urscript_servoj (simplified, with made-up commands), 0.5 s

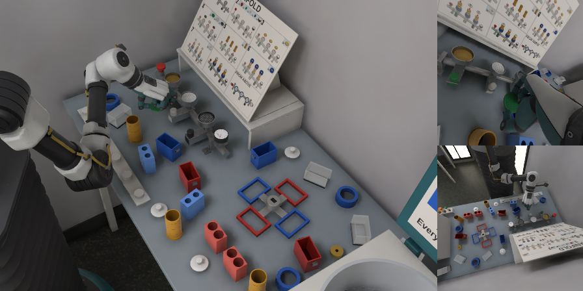R joints 9 18 100 -19 -102 73, 408 -427 120, -1 1 -100, 16 -99 -1, 26, tips 16 19 106, 16 76 107, 6 45 65, -10 42 58, -21 41 52. Torso joints 424. Base. Camera -709 -597 1186, 67 -1 -74, -1 -100 0
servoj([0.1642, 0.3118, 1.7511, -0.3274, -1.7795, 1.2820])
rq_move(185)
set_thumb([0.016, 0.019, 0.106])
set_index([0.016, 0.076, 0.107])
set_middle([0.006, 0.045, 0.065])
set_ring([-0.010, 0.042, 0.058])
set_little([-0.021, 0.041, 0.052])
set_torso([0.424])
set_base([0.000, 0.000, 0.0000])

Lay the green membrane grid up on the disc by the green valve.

servoj([0.5626, 0.2477, 1.1920, -0.4076, -1.5735, 1.2516])
rq_move(226)
set_thumb([0.016, 0.022, 0.106])
set_index([0.017, 0.072, 0.107])
set_ring([-0.010, 0.042, 0.057])
set_base([0.000, 0.000, 0.0003])
